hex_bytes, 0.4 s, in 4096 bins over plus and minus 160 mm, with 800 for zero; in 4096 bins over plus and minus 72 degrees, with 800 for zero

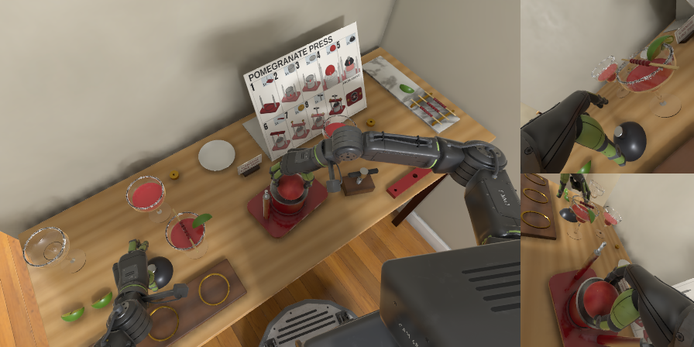R 72 791 423, -3 100 -1, -98 -3 18, 65, tips 14 8 124, 24 87 125, 6 90 125, -10 43 55, -22 42 50. L -303 824 205, -10 97 24, 36 26 -90, 96, tips 15 10 123, 24 -104 125, 6 -104 125, -10 -40 66, -21 -39 60. Base. Camera 915, -2 87 50, 100 2 0

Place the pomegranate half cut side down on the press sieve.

7F37DD88A7FC80C802786800800800800800800800800800800800800800800800800800800800800800013800800800800800800800800800800800800800800800800800800
